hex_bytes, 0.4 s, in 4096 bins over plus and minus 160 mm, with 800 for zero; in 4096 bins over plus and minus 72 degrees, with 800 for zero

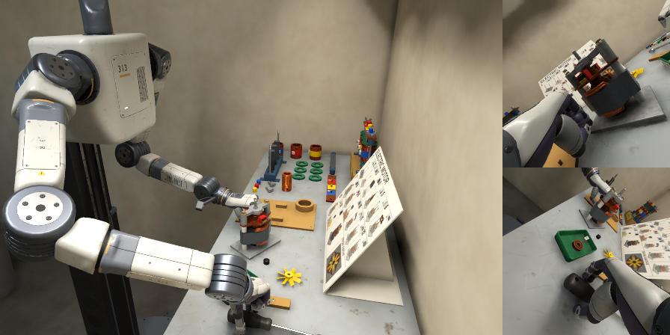R -16 626 590, 9 99 -5, 30 2 96, 54, tips 15 12 124, 24 82 126, 6 81 126, -10 40 66, -21 39 59. L 22 617 962, 56 79 -24, -72 61 32, 0, tips 21 -44 80, 17 -48 125, 6 -44 74, -10 -41 66, -22 -39 60. Base. Camera 644, 0 39 92, 100 1 0

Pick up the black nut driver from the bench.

8008008008008008009CD80284280180079E80180C798800800800800800800800800800800800800800FFF800800800800800800800800800800800800800800800800800800
